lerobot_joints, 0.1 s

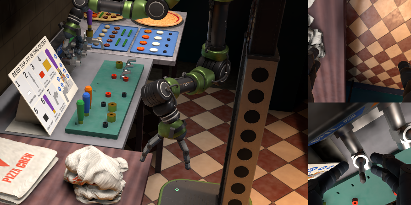R joints 0 34 59 34 -77 111, 699 -170 132, 1 -6 -100, -42 -90 5, 35, tips 0 -27 146, 12 26 146, -12 25 146. L joints 60 -13 115 -36 -110 -66, 183 516 102, 10 17 -98, -100 -1 -10, 126, tips 0 75 145, 12 -74 147, -12 -74 147. Torso joints 749. Base. Camera 107 1697 994, 9 -86 -50, -99 -14 6
{"right_j1.pos": 0.1, "right_j2.pos": 34.1, "right_j3.pos": 59.2, "right_j4.pos": 33.6, "right_j5.pos": -76.6, "right_j6.pos": 111.3, "right_grip.pos": 28, "right_thumb_x.pos": 0.0, "right_thumb_y.pos": -26.9, "right_thumb_z.pos": 145.6, "right_index_x.pos": 11.5, "right_index_y.pos": 26.0, "right_index_z.pos": 146.5, "right_middle_x.pos": -11.5, "right_middle_y.pos": 25.4, "right_middle_z.pos": 146.4, "left_j1.pos": 59.9, "left_j2.pos": -12.5, "left_j3.pos": 114.8, "left_j4.pos": -35.9, "left_j5.pos": -110.2, "left_j6.pos": -65.8, "left_grip.pos": 100, "left_thumb_x.pos": 0.0, "left_thumb_y.pos": 75.2, "left_thumb_z.pos": 145.4, "left_index_x.pos": 11.5, "left_index_y.pos": -74.1, "left_index_z.pos": 146.5, "left_middle_x.pos": -11.5, "left_middle_y.pos": -74.1, "left_middle_z.pos": 146.5, "t1.pos": 748.6, "forward.pos": 0.0, "left.pos": 0.0, "turn_left.pos": 0.0}

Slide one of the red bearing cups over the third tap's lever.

{"right_j1.pos": 0.2, "right_j2.pos": 32.0, "right_j3.pos": 62.8, "right_j4.pos": 33.5, "right_j5.pos": -77.8, "right_j6.pos": 112.1, "right_grip.pos": 28, "right_thumb_x.pos": 0.0, "right_thumb_y.pos": -27.0, "right_thumb_z.pos": 145.5, "right_index_x.pos": 11.5, "right_index_y.pos": 25.6, "right_index_z.pos": 146.3, "right_middle_x.pos": -11.5, "right_middle_y.pos": 25.0, "right_middle_z.pos": 146.3, "left_j1.pos": 59.9, "left_j2.pos": -12.6, "left_j3.pos": 114.8, "left_j4.pos": -35.9, "left_j5.pos": -110.2, "left_j6.pos": -65.8, "left_grip.pos": 100, "left_thumb_x.pos": 0.0, "left_thumb_y.pos": 75.2, "left_thumb_z.pos": 145.4, "left_index_x.pos": 11.5, "left_index_y.pos": -74.1, "left_index_z.pos": 146.5, "left_middle_x.pos": -11.5, "left_middle_y.pos": -74.1, "left_middle_z.pos": 146.5, "t1.pos": 748.5, "forward.pos": 0.0, "left.pos": 0.0, "turn_left.pos": 0.0}
